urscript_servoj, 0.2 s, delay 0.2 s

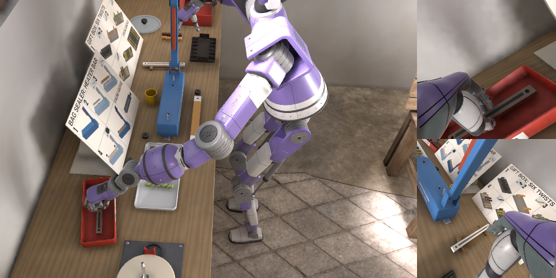R joints -18 50 42 110 81 -67 -36, 318 -452 918, 0 0 -100, 91 42 0, 96, tips 15 -12 123, 21 106 124, 4 106 125, -13 107 122. L joints 69 47 -73 50 54 -20 29, 615 422 792, 14 2 -99, -98 -13 -14, 13, tips 15 -30 124, 24 -58 125, 6 -58 125, -10 -43 56. Torso joints 483. Base. Camera 305 1246 2032, -5 -68 -74, -100 3 4
servoj([-0.3155, 0.8648, 0.7296, 1.9209, 1.4076, -1.1672, -0.6324]) # right
rq_move(0) # right
set_thumb([0.015, -0.012, 0.123]) # right
set_index([0.021, 0.106, 0.124]) # right
set_middle([0.004, 0.106, 0.125]) # right
set_ring([-0.013, 0.107, 0.122]) # right
servoj([1.2029, 0.8168, -1.2718, 0.8809, 0.9502, -0.3461, 0.5019]) # left
rq_move(221) # left
set_thumb([0.015, -0.030, 0.124]) # left
set_index([0.024, -0.058, 0.125]) # left
set_middle([0.006, -0.058, 0.125]) # left
set_ring([-0.010, -0.043, 0.056]) # left
set_torso([0.483])
set_base([0.000, 0.000, 0.0000])

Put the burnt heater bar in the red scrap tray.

servoj([1.1963, 0.7928, -1.2767, 0.8369, 0.9713, -0.3203, 0.4765]) # left
rq_move(254) # left
set_thumb([0.018, -0.048, 0.118]) # left
set_index([0.022, -0.049, 0.122]) # left
set_middle([0.006, -0.051, 0.122]) # left
